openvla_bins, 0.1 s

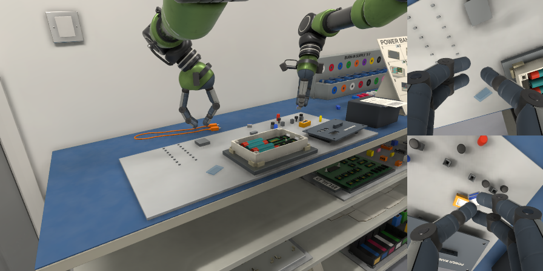R 332 -114 840, 5 87 49, 42 -46 78, 0, tips 0 -7 145, 12 10 147, -12 2 145. L -9 -40 670, 7 93 36, 100 -7 -2, 12, tips 0 15 146, 12 -14 146, -12 -14 146. Base. Camera 308, -7 -93 -36

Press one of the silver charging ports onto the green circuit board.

125 130 122 130 101 114 0 128 128 128 128 128 128 128 128 128 128 128 128 128 128 128 25 128 128 128 128 128 128 128 128 128 128 128 128
